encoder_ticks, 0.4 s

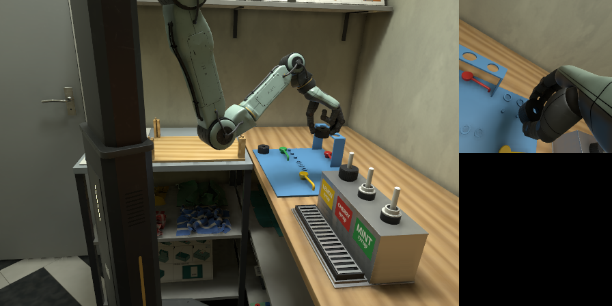R joints 2 10 120 -23 -96 28, 588 -81 198, 4 -2 -100, 77 -63 4, 44, tips 20 24 148, 31 87 150, 8 87 150, -13 52 68. Torso joints 771. Base. Camera -309 -800 533, 53 77 -37, 83 -56 3
2069,2159,3417,1790,954,2368,44,20,24,148,31,87,150,8,87,150,-13,52,68,771,0,0,2048

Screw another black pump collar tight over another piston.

2277,2130,3517,2004,949,2098,29,21,43,145,30,78,149,8,79,147,-13,52,68,771,0,0,2048
